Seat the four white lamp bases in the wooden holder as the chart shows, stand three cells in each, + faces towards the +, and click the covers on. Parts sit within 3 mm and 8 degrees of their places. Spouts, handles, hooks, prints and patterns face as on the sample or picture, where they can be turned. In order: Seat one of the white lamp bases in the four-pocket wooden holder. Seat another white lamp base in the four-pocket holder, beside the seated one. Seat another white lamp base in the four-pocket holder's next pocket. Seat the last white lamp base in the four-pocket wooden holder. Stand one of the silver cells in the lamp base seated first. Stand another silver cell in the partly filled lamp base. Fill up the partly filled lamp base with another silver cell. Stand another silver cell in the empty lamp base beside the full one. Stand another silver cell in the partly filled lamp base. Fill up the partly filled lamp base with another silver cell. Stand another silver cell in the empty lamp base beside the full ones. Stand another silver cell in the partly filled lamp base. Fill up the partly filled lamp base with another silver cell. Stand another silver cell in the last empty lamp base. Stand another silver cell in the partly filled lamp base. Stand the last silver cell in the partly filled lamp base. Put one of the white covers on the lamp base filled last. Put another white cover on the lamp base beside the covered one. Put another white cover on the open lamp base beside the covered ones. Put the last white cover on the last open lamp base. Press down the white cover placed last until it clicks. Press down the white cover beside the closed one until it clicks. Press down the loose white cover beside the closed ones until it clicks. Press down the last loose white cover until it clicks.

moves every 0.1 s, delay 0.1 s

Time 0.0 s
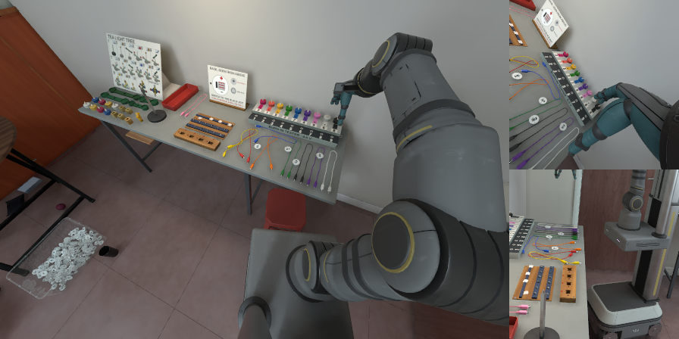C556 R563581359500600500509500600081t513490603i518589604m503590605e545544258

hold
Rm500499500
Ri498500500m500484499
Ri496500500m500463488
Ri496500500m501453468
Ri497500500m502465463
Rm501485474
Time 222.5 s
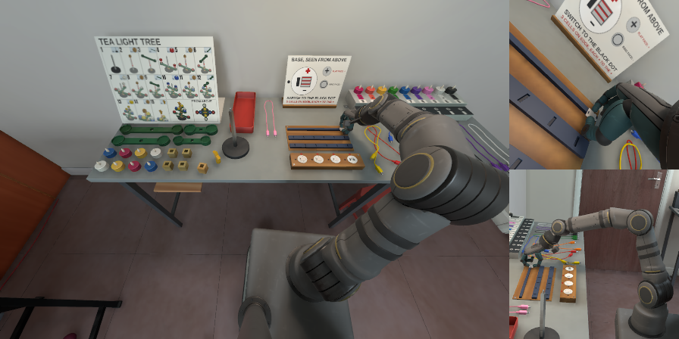C556 R587620378501600505503495600005t515526590i515550591m506537557e563553278

R500498500m500500498
R500494500
R500488498
R500483493
R499484479
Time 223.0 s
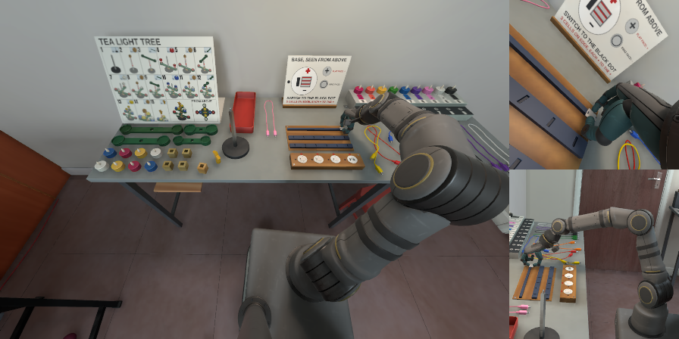C556 R587618377501600505504495600005t515526590i515550592m506537555e563553278

R498488463
R497493450
R497497442
R497500439
R497501438
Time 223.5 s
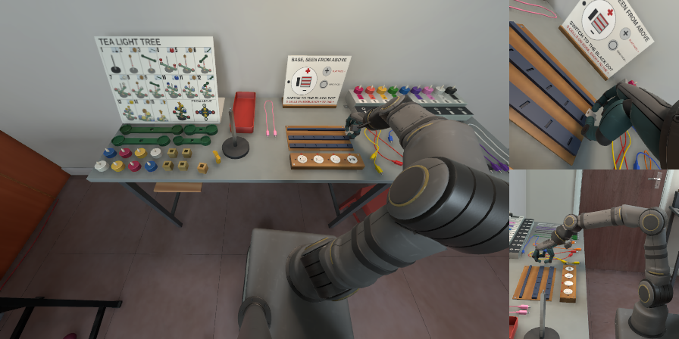C556 R586614364501600506504494600005t515526590i515550592m506537554e552548268

R497500442
R497500448e451502488
R498499460
R498500472
R499500484
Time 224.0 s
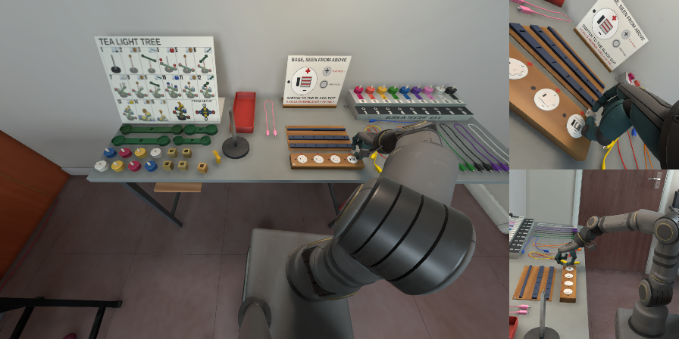C556 R585614342501600506504494600005t515526590i515550592m506537554e532547261

hold
hold
hold
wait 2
R499501501
R498502501499500501500
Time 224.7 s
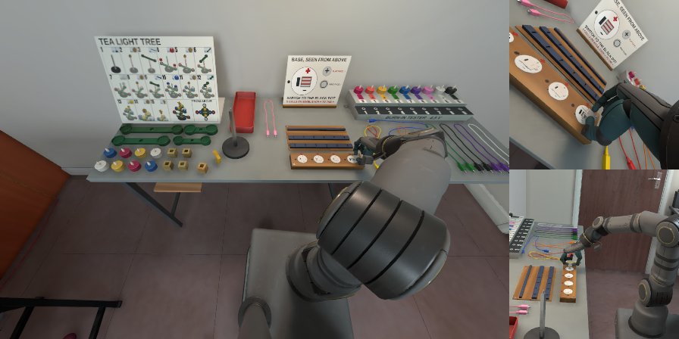C556 R585614338501600505503495600005t515526590i515550592m506537554e529547261

R496504501
R496505501499500502500
R496505501
R498505501499499501500
R499505501
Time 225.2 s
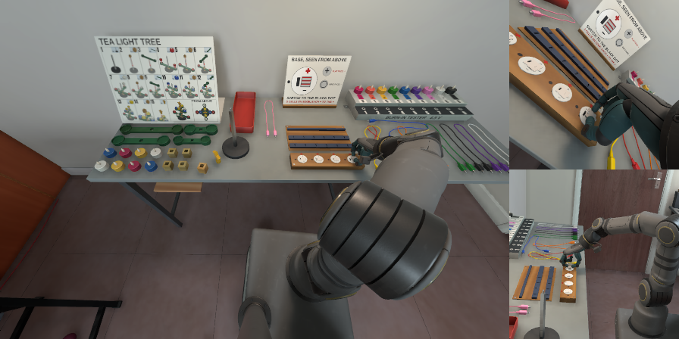C556 R583615338499600504504496600005t515526590i515550592m506537554e529547261

R500505501
R499503500
R499502500
hold
hold
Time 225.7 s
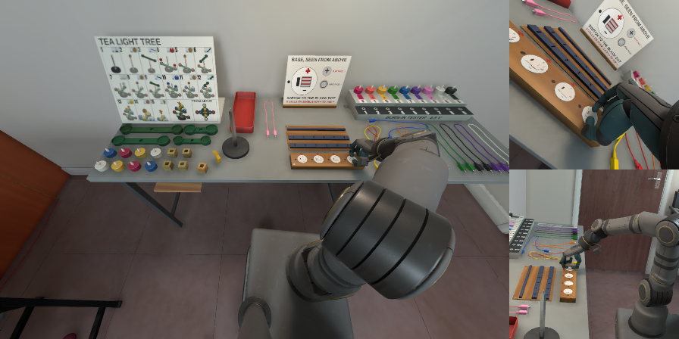C556 R583617338499600504503496600005t515526590i515550592m506537554e530547261

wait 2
R499501501t500502499i501497498
Rt500501500i500499500
Rt500499500i500501500
Rt500498500i500502500
Rt500498500
hold
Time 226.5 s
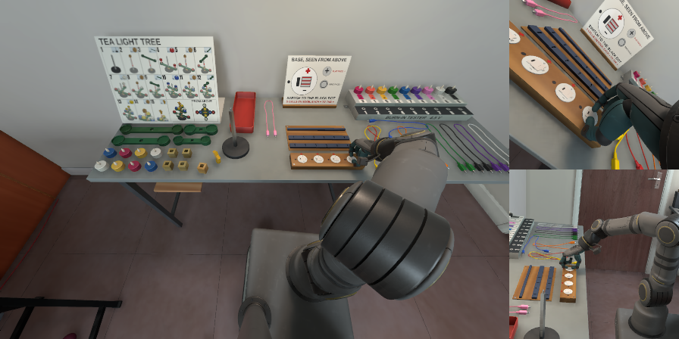C556 R582617338499600504503496600006t515525590i515550591m506537554e529547261

R501500500t500498501i499502501
R501498500
R501495500
R501489499503500500500
R502483497506500500500t500501500i500501500m500500503
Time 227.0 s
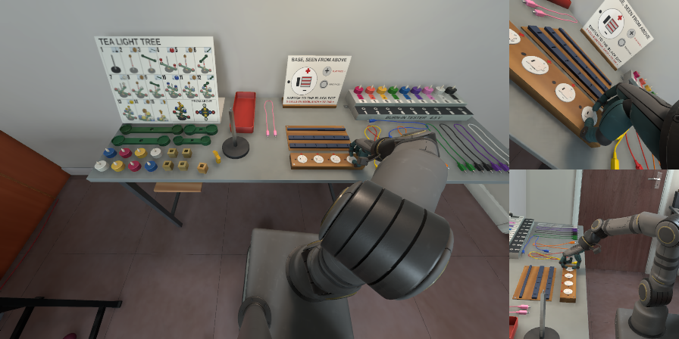C556 R582616338499600504503496600009t515523591i515553592m506537554e529547261

R503482495509499499500t500502500m500500505
R503485495510499499500m500500505
R503490496508499499500m500500504
Rm500500503
hold
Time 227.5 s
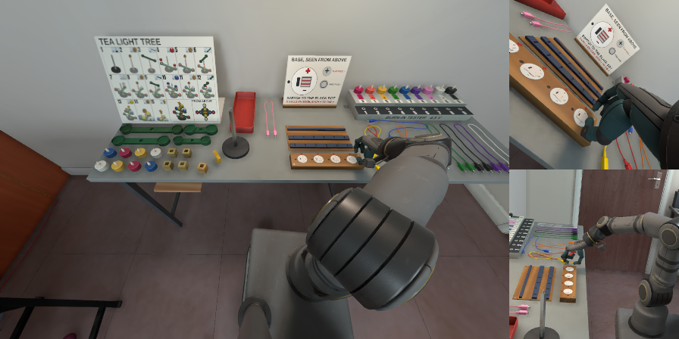C556 R583610337500599514502486599008t515524591i515554592m506536560e526548259

hold
hold
Ri500501500
Rt510504502i499509504m499500505
Rt529519499i500529507m498508526
Rt538534490i503548501m497544543
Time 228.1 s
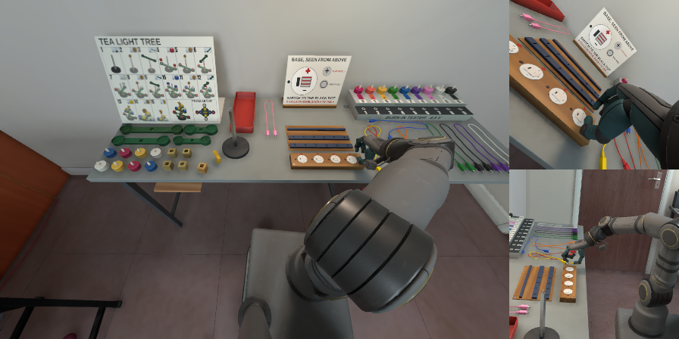C556 R583610336500599515501485599009t521527592i514560595m505536565e525548259

Rt529545478i504551488m498581525
Rt507546471i507534485m500579498
Rt493533477i506515490m502547483
Ri504506494
Rt494503499i499495505m500501499
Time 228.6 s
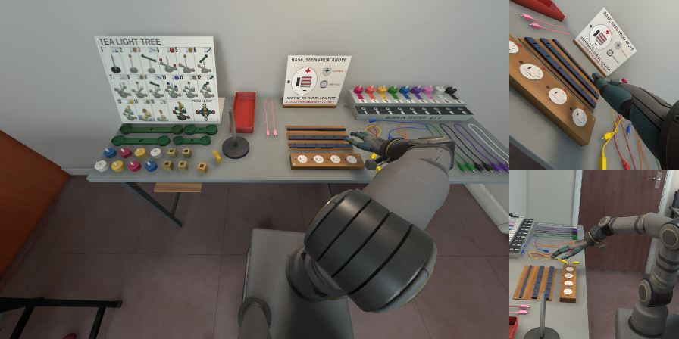C556 R583610336500599515501485599023t552584563i521616586m503623592e525548259

Rt497489508i493470520m499470514
Rt492476512i492441522m500428504
Rt482465508i496436513m502422475
Rt474464498i500453501m502448461
Rt480473496
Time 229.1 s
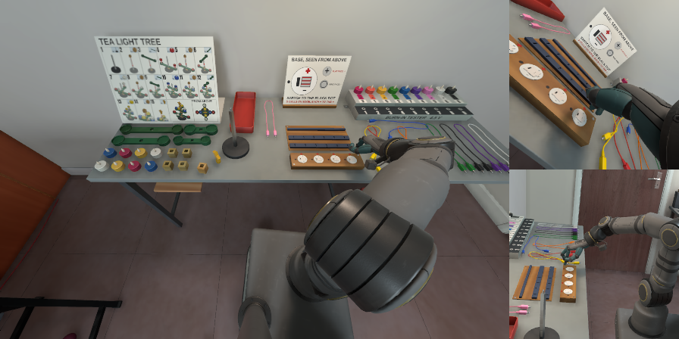C556 R583610336500599515501485599000t535559574i514555608m504545585e525548259

Rt489485496i501491498
Rt495495497i500497499m500499495
R500501501t498498499i500497499m500500496
R500504501t499499499
R500508501500500499500t499499499
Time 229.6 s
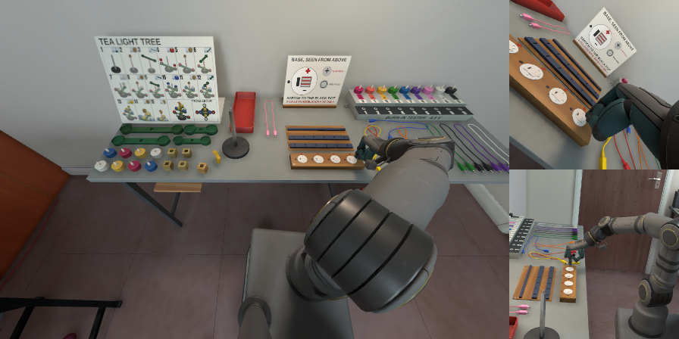C556 R583610336500599515502485599000t520538569i514541605m505537563e525548259

R500509500
R501510500t499500499
R501508500t499500499
R501507501
R501506501
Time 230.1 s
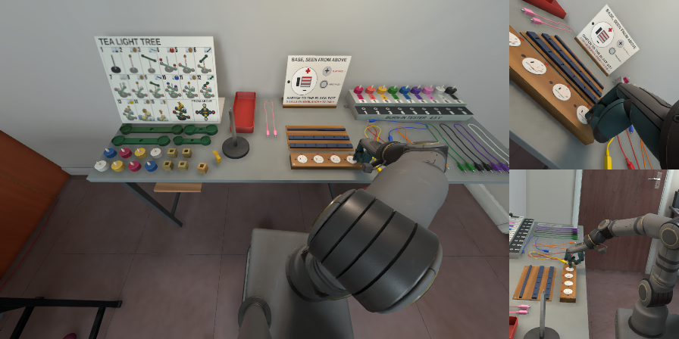C556 R583613336501599516501484599000t518537568i515539604m505537563e526548259

R501507501
hold
R501507500
hold
Ri499503501
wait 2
R501509500i499503501
R501510500
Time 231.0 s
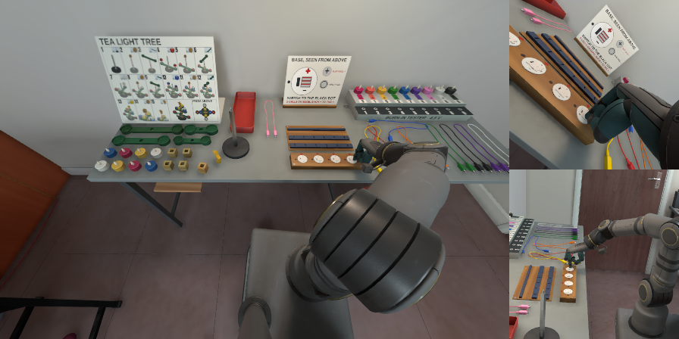C556 R584613337501599516501484599000t518537568i515539604m505537563e527548259

Ri499504501
hold
hold
R501511501
R501512501
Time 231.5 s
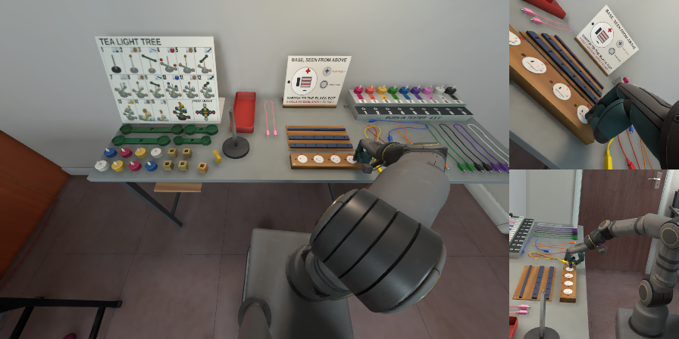C556 R584613337501599516501484599000t518537568i515539604m505537563e527547259

hold
hold
hold
R501505500i499508502
R499498500
R488494500i499506502
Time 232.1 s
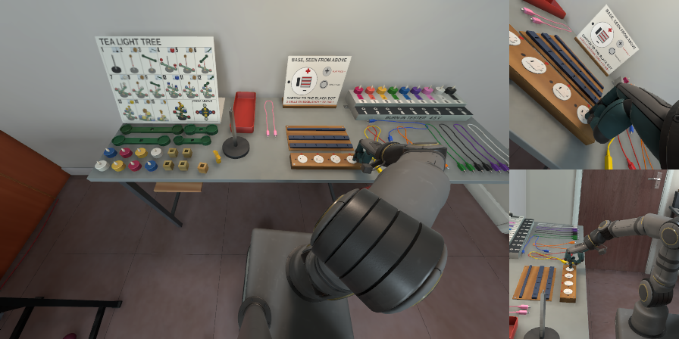C556 R584614337501599516501484599000t518536568i515539604m505537563e527547259

R474490501i499506502e473508494
R463491501500500500500i499502500e464511490
R460497501i500498499e464512489
R469504501i501497499
R482509501i501496499
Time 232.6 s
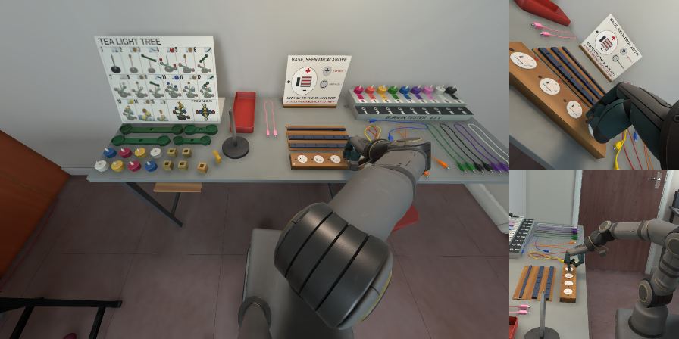C556 R573611337501599516501484599000t518537568i514542605m505537563e517550256

R492510501
R498509500i500499500
R500508500
R501510500
R501512501i499502501
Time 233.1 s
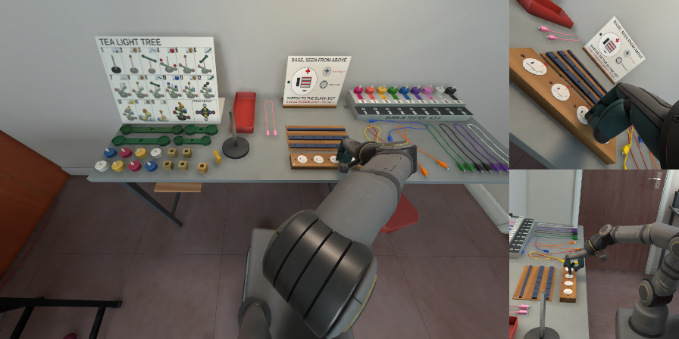C556 R569613337501599516501484599000t518537568i515538604m505537563e514552255

R501513501i499503501
hold
R501512500i499503501
Ri499504501
hold
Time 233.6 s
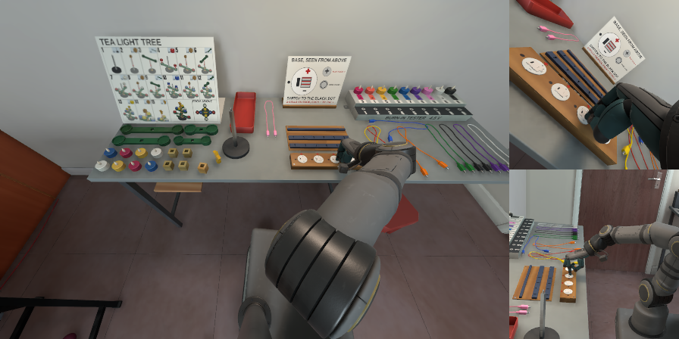C556 R570614337501599517502483599000t518537568i515537604m505537563e515551255

hold
Ri498508502
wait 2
Ri498509503e508498498
Re514496492
Re520494487
Ri499507502e524493484
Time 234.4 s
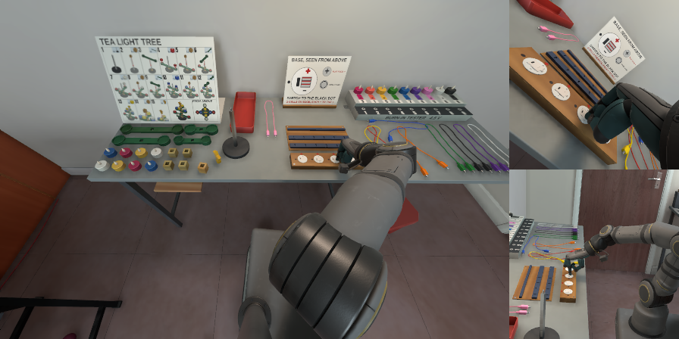C556 R570614337501599517502483599000t518537568i515538604m505537563e516551254

Ri498508502e525494484
Re525495485
R501511501e524496486
R501506501e519498488
R500499501e511500491
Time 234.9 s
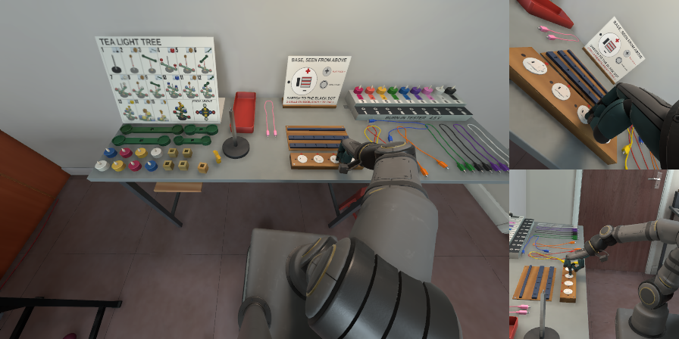C556 R570614337501599517502483599000t518537568i515538604m505537563e524549247

R489494501
R476491501i498509502
R464491501i499504501
R460496500i500499500e487510479
R468503500i500498499e494507483
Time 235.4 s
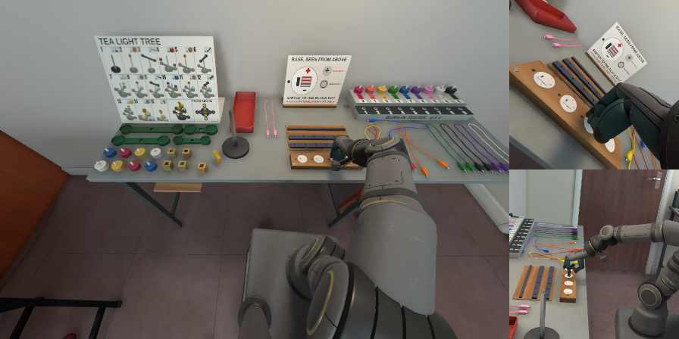C556 R562611337501599516501484599000t518537568i514543605m505537563e523551241

R481508500i500498499
R492510501i500499500
R498509501i500498500
R500508501i500499500
R500510500i500501500
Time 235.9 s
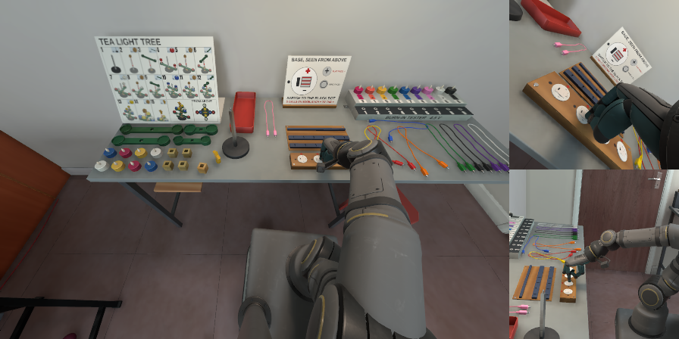C556 R555613337501599516502484599000t518537568i515539604m505537563e522553237

R500511500
R500513500
Ri500501500
R500513500i500503501
hold
Ri499504501
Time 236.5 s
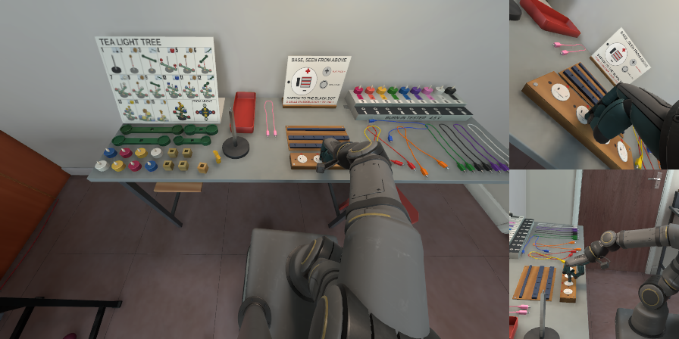C556 R556613338501598518502482598000t518536568i515538604m505537563e522552237

hold
hold
R500514500i499505502
R501516500
Ri499506502
Ri499505501
hold
hold
Ri498509503
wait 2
R500508500i499507502
R500501500i499508502
R498506500497499500500
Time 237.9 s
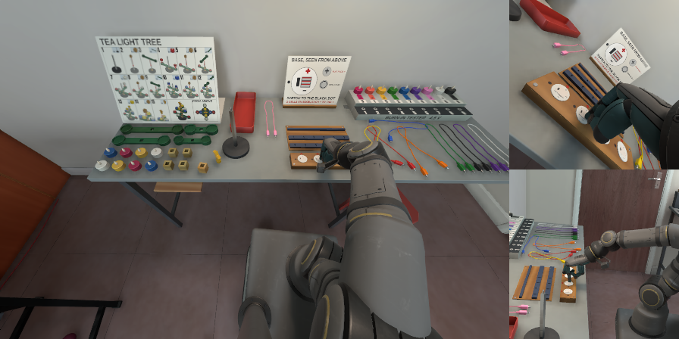C556 R556613338500598518502482598000t518537568i515539604m505537563e523552238

R496512500
R496516500i498508502
R497518500i498508502
R498520501
R498521501i498509502
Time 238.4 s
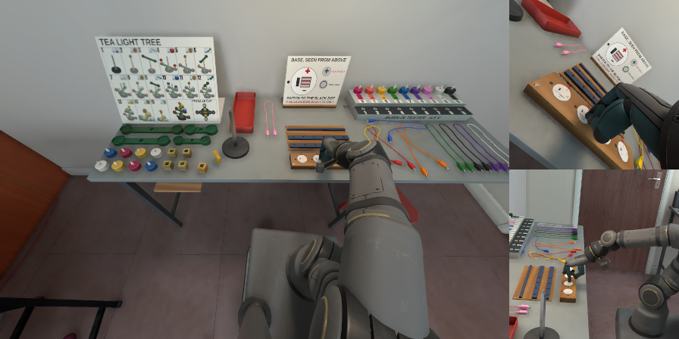C556 R555613338501599517502483599000t518537568i515540604m505537563e522552237

R498523500
R498524500
R498525500i498509502
R500501502500500500500
hold
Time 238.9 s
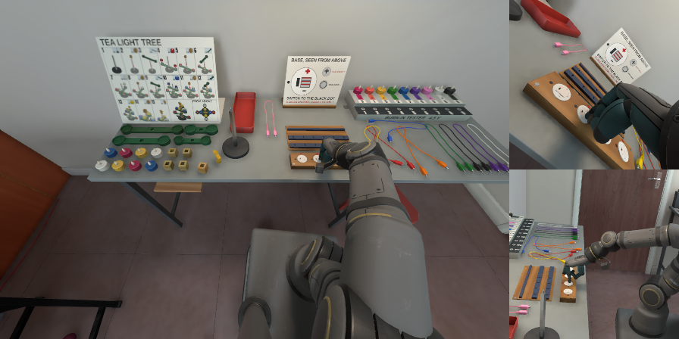C556 R555614338501598518502482598000t518537568i515539604m505537563e523552238

Ri498509502
Ri498510502
Ri498510502
R501500501i498510502
R501495501
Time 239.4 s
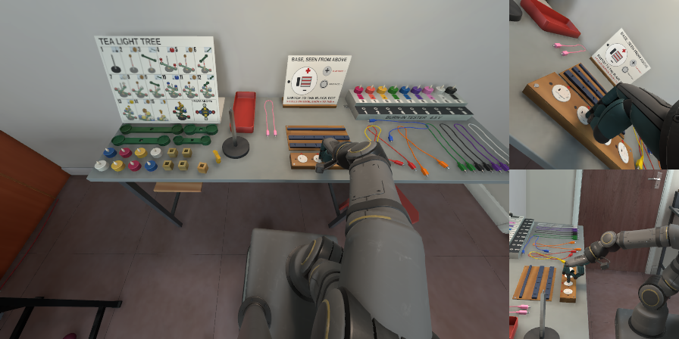C556 R555613338501598518502482598000t518537568i514542605m505537563e523552236

R499489501
R487488501499500500500i500501500e495503494
R474491501498500500500i501495499e494506490
R463498501i501495499e494507488
R460505501498499501500i500497499e498506488
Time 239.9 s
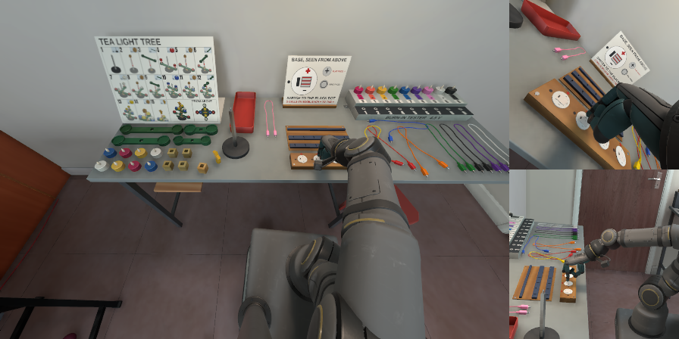C556 R552610338501599517502483599000t518537568i514543606m505537563e521554235

R470510501e502503492
R482512501i500499500e505500496
R493511500499500500500e504499499
R498509500
R500509500
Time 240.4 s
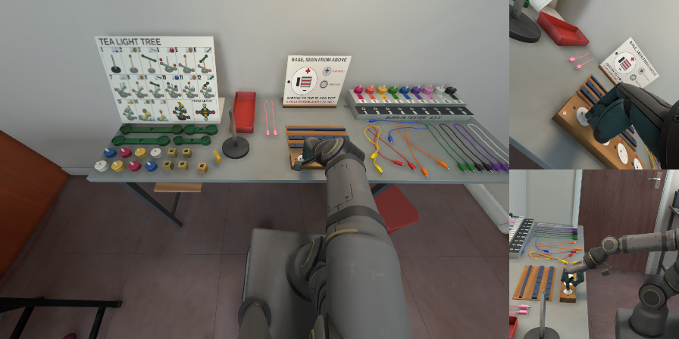C556 R541613338500599515501485599000t518537568i514540605m505537563e521555232

R500511500
R501513500i500501500
R501514500
Ri500501500
Ri500501500
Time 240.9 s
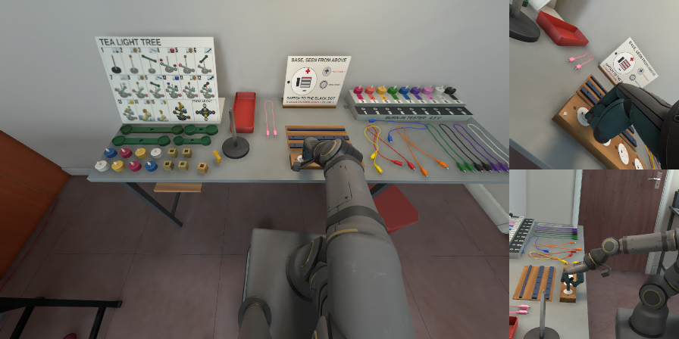C556 R541613339501599517502483599000t518537568i515539604m505537563e522555232

Ri499503501
hold
hold
R500514499i500502501
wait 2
R500515499i499504501
R501516499
R501517499
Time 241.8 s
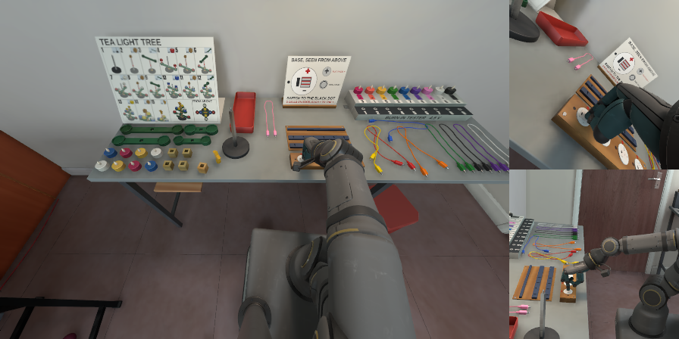C556 R541613339500599517502483599000t518537568i515539604m505537563e522555232

Ri499503501
hold
hold
Ri499504501
hold
hold
Ri499505501
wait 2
Ri499506501
hold
Ri499507501
Ri499507501
Ri499507501
Ri499508502
Ri499509502
Ri498510502
Ri498510502
Ri498511502
Ri498511502
Ri498512502
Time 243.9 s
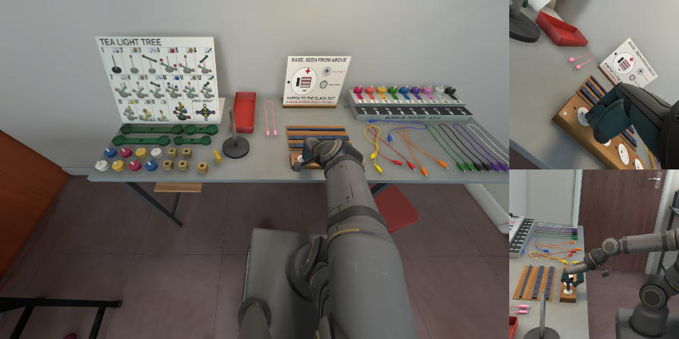C556 R541613339500599517502483599000t518536568i515539604m505537563e522555232

Ri498512502
Ri498513502
Ri498513502
Ri498514502e511496502
Ri498514502e519494500
Ri498515502e526493500
Re528493500
R501515500i497515502e525495500
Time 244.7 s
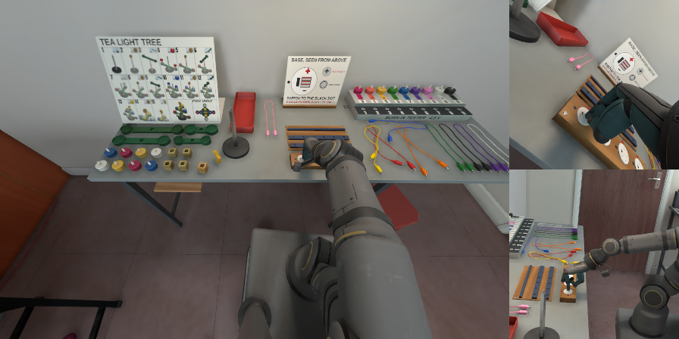C556 R541613339500599517502483599000t518537568i515540604m505537563e526554232

R501512500
R501509500498501500500
R500509500498505500500i497515502
R500509499498509500500
R500509499498511500500i497515502
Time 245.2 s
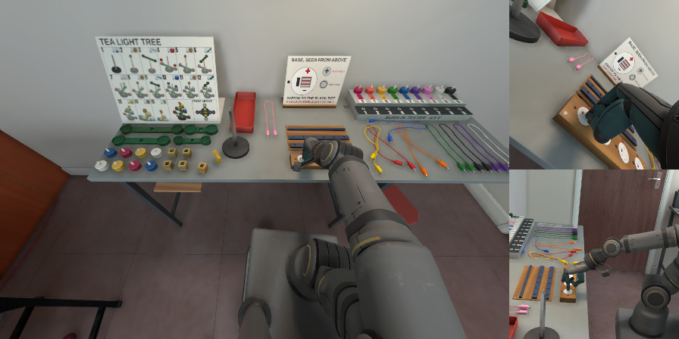C556 R541613338500599517503483599000t518537568i514541605m505537563e531554230

R501509499498512499500i498513502
R501509498498513499500i498511501
R501510498498512500500i498510501
R501510498i499506500
R502511499i499504500
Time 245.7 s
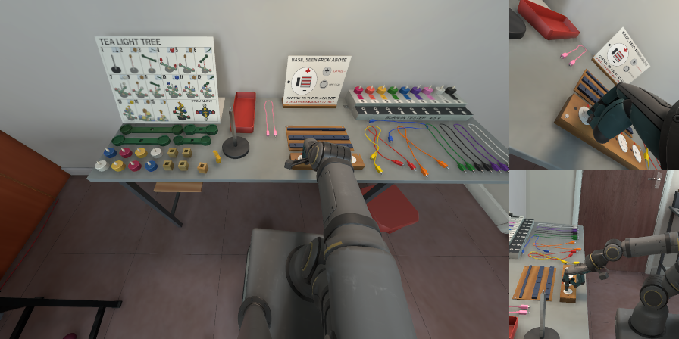C556 R541613337503599516518483597000t518537568i513549607m505537563e522556229

R502513500i499504500
Ri499503500
R502514499i499502500
hold
Ri500501500
Ri500500499
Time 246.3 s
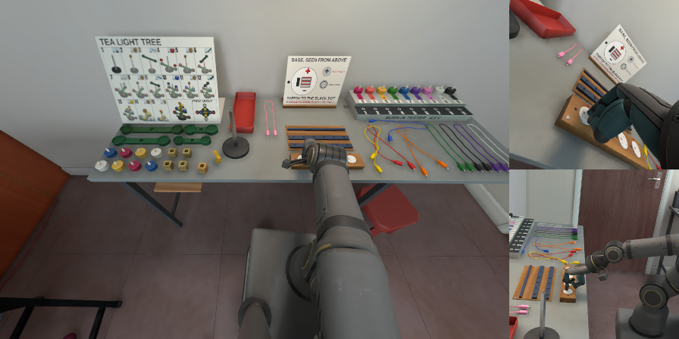C556 R541614338503598518521482596000t518537568i513549607m505537563e521557229

Ri500499499
Ri500498499
hold
Ri500497499
Ri500496499e507496503
Re515493503
Ri501495498e523492502
Ri501494498e527491502
Re529492503
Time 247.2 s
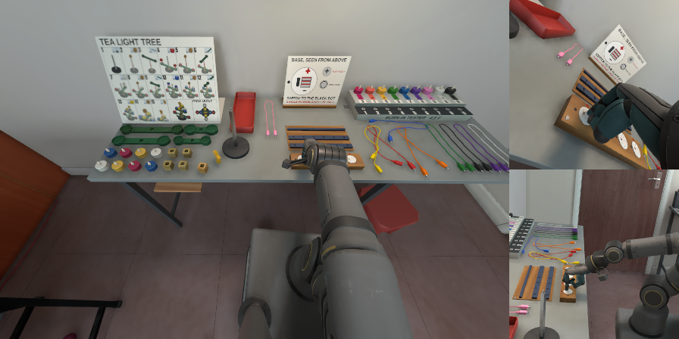C556 R541614338503598518521482596000t518537568i513548607m505537563e524556228

R502511499i501493498e527493503
R502505500i501492497e521495503
R502499501496503500500
R501499501496510500500i501494498
R501499500496519500500i501494498e480499508
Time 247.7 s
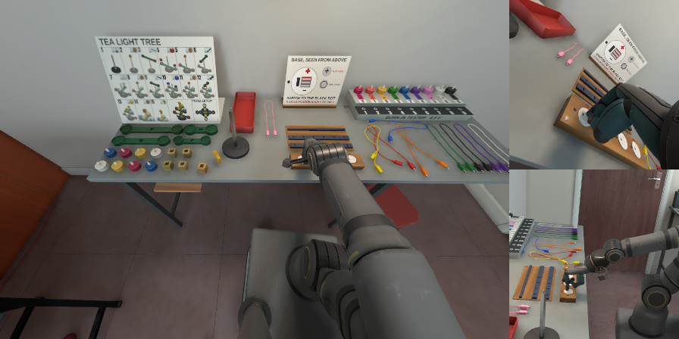C556 R541613338503599516522483596000t518537568i514545606m505537563e533554228

R500500499496529500500
R500502498496536501500
R500503498496539501500i501494497e468499522
R500502500497537501500i499500500e481495525
R500502500497530501500i500501500
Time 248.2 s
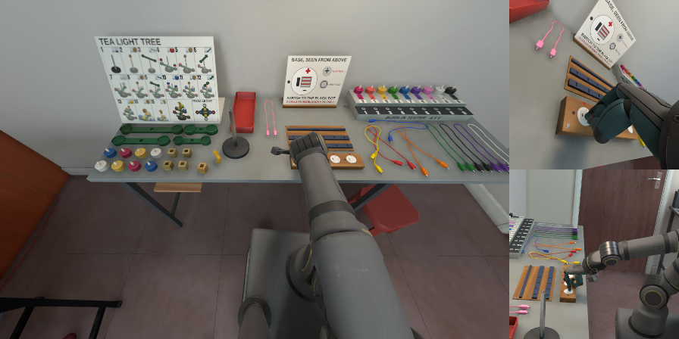C556 R541613337507599509555488583000t518536568i515537604m505537563e523554233

R500502500498522500500i500501500
R500502500499513500500i500501500
Ri500502501
hold
Ri499503501
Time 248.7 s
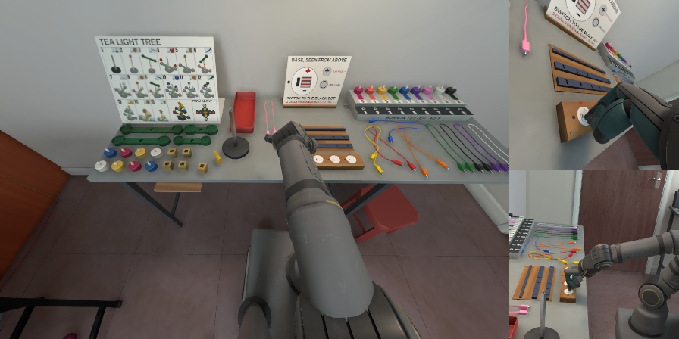C556 R540613337509600505577490563000t518536568i515537603m505537563e520552239

R501503501i499504501
hold
R501502501
R501500501
R501498502i499505501
R501498503i499505501
